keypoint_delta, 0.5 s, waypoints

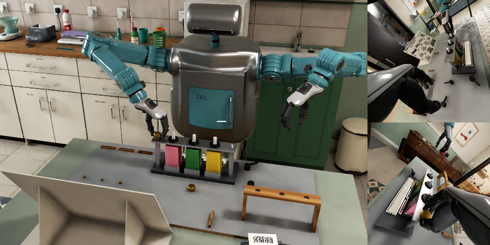R -98 671 1195, 1 100 1, 86 0 -51, 17, tips 14 30 124, 24 62 125, 6 62 125. L 358 579 1103, 0 100 0, 86 0 51, 43, tips 15 -18 124, 24 -76 125, 6 -76 125. Base. Camera 834, 0 46 89, 100 0 0

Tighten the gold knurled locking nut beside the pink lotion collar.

R501499501524500500478500497t504519494i498492498m499491496 L500500500496501497504501502t500500500i500500500m500500500 B500500500
